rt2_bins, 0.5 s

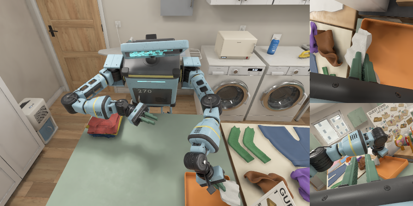R 480 39 279, 52 85 7, 83 -47 -30, 16. L 698 351 94, 12 64 -76, -5 -76 -64, 3. Base. Camera 1082 93 869, -78 -6 -62, -7 100 -1

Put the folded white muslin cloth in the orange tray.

0 128 128 128 128 128 128 217 126 99 109 136 128 128 241 128 128 128
